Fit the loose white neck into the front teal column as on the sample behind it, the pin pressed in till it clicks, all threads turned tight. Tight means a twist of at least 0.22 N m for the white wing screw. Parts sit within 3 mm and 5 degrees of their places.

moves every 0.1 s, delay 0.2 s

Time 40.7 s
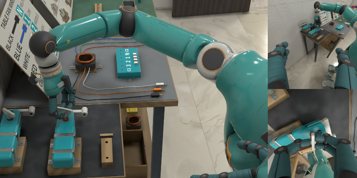C537 R446701491516599497529498596006t500488629i512511630m488510630e493652542 L539642384433545559567505574126t500575645i512426647m488426647e584679311

R500503500
R500502500
hold
R500500500
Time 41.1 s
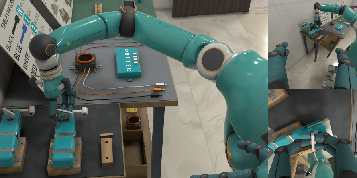C537 R446703490516599497529498596006t500487629i512511630m488510630e493653542 L539642384433545559567505574126t500575645i512426647m488426647e584679311

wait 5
R500500501500512500500m500494497
R500500501500525500500t500505498i500494497m500495498
R500500501500537499500
R500500501500546499500
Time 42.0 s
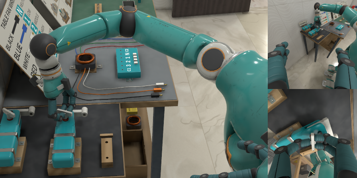C537 R446703490515599495546498589006t500487629i512511630m488510630e494652543 L539642384433545559567505574126t500575645i512426647m488426647e584679311

R500501501500551500500t500506497i500494497
R500501501500550500500
R500501501500543500500t500507496m500494497
R501501501500535500500t500506497i500495497m500495497
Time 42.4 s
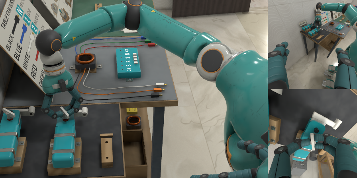C537 R446703491508599486593498538006t500487629i512510630m488511630e498647547 L539642384433545559567505574126t500575645i512426647m488426647e584679311

R502499501500520500500t500502499i500498499m500498499
R503497500500507500500t500499500i500501500m500501500
R504498500501501500500t500498500i500503500m500502500
R504499500501500501500t500498499i500504500m500504500
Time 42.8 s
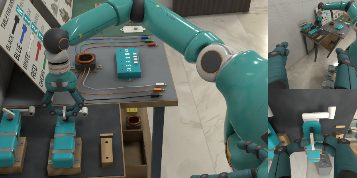C537 R446702491503599484600498505008t500485630i512510630m488511631e501643549 L538642384433545559567505574126t500575645i512426647m488426647e584679311

R503499500502499501500t500497499i500505500m500505500
R503499500502499501500t500490500i500512500m500512500
R502500500502499501500t500481501i500519502m500519502
R502500501502500501500t500477508i500525514m500525513
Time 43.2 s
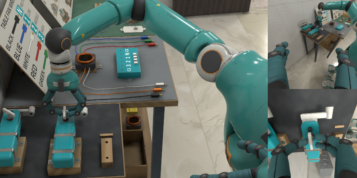C537 R447702491501599486600499505021t500479630i512516630m488517631e502643549 L538642384433545559567505574126t500575645i512426647m488426647e584679311

R502500500502500500500t500481514i500516513m500516513
R502499500503500500500t500491511m500508508
Ri500505504m500505504
R501498500502500500500
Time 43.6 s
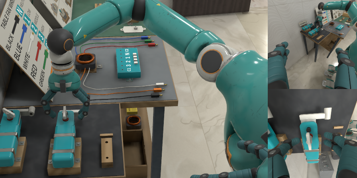C537 R448702491501599490600500505067t500455643i512539643m488539643e501643549 L539642384433545559567505574126t500575645i512426647m488426647e584679311

R502498500502500500500
R502497500502500500500
R501497500502500500500
R502497500502499500500
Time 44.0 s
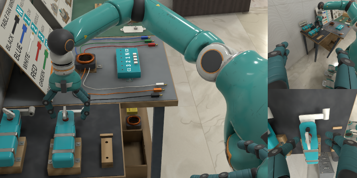C537 R449701491501600493600500505070t500456644i512543645m488543645e501643549 L539642384433545559567505574126t500575645i512426647m488426647e584679311

R503496502502499500500
R503495504502500500500
R503496504502500500500
R504497504503500500500
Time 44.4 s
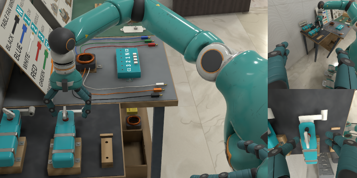C537 R450699492501600496600500505070t500456644i512543645m488544645e501642549 L539642384433545559567505574126t500575645i512426647m488426647e584679311

R504499504
R504500503502500500500
R503500502
R502500502501500500500
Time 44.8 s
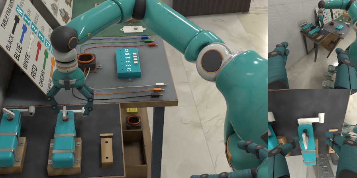C537 R452699494500600499600500505070t500456644i512543645m488544645e502641549 L539642384433545559567505574126t500575645i512426647m488426647e584679311

hold
hold
hold
R504500505500498500500
R510500510500496500500
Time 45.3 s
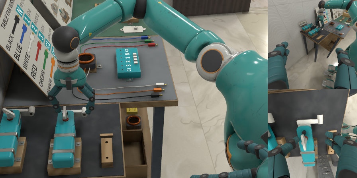C537 R452698494500600500600500505070t500456644i512543645m488544645e502641550 L539642384433545559567505574126t500575645i512426647m488426647e584679311

R517500510500493500500
R522500506500489500500
R521500498500484500500t500503500
R515500489500480500500
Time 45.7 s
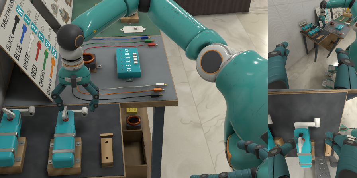C537 R457699497500600500599500514073t500453644i512543645m488544645e509632552 L538642384433545559567505574126t500575645i512426647m488426647e584679311

R501500483500476500500t500505500
R486500484500473500500
R473501494500470500500
R466500506500467500500t500498500
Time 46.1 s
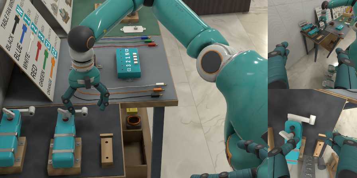C537 R461698493500600500590500543068t500458644i512543645m488544645e505637551 L539642385433545559567505574126t500575645i512426647m488426647e584679311

R467500520500466500500
R474500530500465501500t500496500
R488500533500464501500t500496500
R501500529500464500500
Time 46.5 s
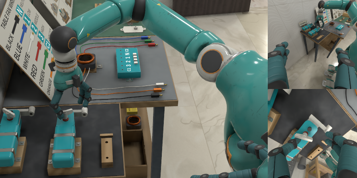C537 R448699497501600500559500581069t500457644i512543645m488543645e502642550 L539642384433545559567505574126t500575645i512426647m488426647e585679311

R510501516500464500500
R514501501501465500500t500504500
R510501485501466500500
R500500474500467500500t500501500
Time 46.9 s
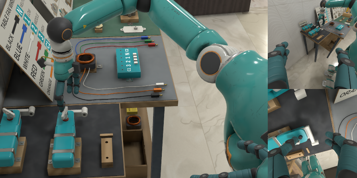C537 R448699507500600500510500599072t500454644i512543645m488544645e508634552 L538642384433545559567505574126t500575645i512426647m488426647e584679311

R486501471499469500500e474534488
R475501475499472500500e470534481
R468500485500476500500t500497501
R467500498500480501500
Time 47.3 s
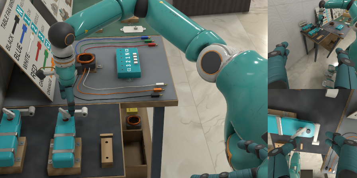C537 R446699498500600500464500593068t500458644i512543645m488543645e499646547 L539642385433545559567505574126t500575645i512426647m488426647e584679311

R475500512500484501500
R488500522501487501500
R504500523501492500500
R517501518500496500500t500504499
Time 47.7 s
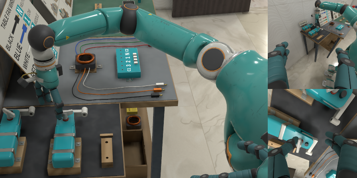C537 R434699499500600500439500579074t500452645i512543645m488543645e494650543 L538642384433545559567505574126t500575645i512426647m488426647e585679311

R525501506500498500500t500504499
R527500492
R518500479
R505500473
